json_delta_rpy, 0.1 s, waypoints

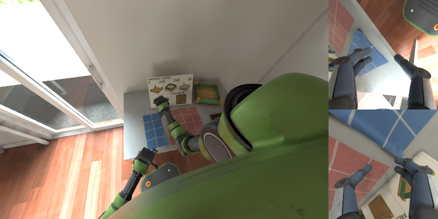R 530 -279 863, 31 -1 -95, 86 42 28, 50, tips 0 -34 145, 12 33 147, -12 32 147. L 271 -37 866, 27 -40 -88, -33 82 -47, 49, tips 0 34 146, 12 -33 147, -12 -33 147. Base. Camera 93 -35 1726, 47 -27 -84, -50 -87 0

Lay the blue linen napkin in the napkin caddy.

{"right": {"position": {"x": -17.0, "y": -5.0, "z": 1.8}, "rotation": {"roll": -2.9, "pitch": 10.0, "yaw": 20.2}, "thumb": {"thumb_x": 0.0, "thumb_y": 0.2, "thumb_z": 0.3}, "index": {"index_x": 0.0, "index_y": 0.8, "index_z": -0.1}, "middle": {"middle_x": 0.0, "middle_y": -0.3, "middle_z": -0.2}}, "left": {"position": {"x": 7.1, "y": 32.7, "z": 11.8}, "rotation": {"roll": 10.2, "pitch": -4.2, "yaw": -21.0}, "thumb": {"thumb_x": 0.0, "thumb_y": 0.1, "thumb_z": 0.0}, "index": {"index_x": 0.0, "index_y": -0.1, "index_z": -0.1}, "middle": {"middle_x": 0.0, "middle_y": -0.3, "middle_z": 0.0}}, "base": {"forward": -0.1, "left": -0.3, "turn_left": 0.0}}
